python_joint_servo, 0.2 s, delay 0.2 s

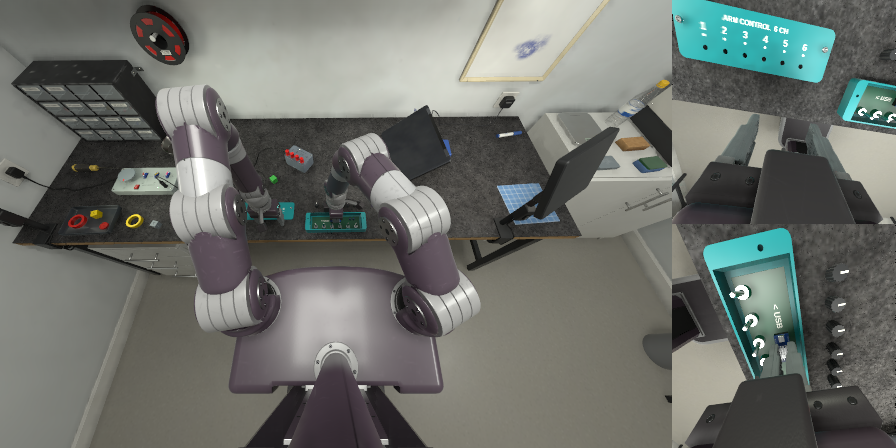R joints -27 55 29 77 -1 19 -62, 430 0 31, 1 0 -100, 100 1 1, 11. L joints 9 51 1 125 0 3 -10, 377 242 104, 1 0 -100, 0 -100 0, 68. Torso joints 751. Base. Head 0 64. Camera 3 1 855, 44 0 -90, 0 -100 0
right.servo_j([-0.475, 0.958, 0.498, 1.352, -0.022, 0.326, -1.089])
right.gripper.move(0.011)
left.servo_j([0.164, 0.883, 0.022, 2.178, 0.005, 0.052, -0.167])
left.gripper.move(0.068)
torso.move(0.751)
base.move(0.000, 0.000, 0.000)
head.move(0.000, 1.119)

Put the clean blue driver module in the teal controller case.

right.servo_j([-0.476, 0.943, 0.500, 1.364, -0.013, 0.324, -1.097])
right.gripper.move(0.000)
left.servo_j([0.165, 0.879, 0.023, 2.182, 0.007, 0.049, -0.169])
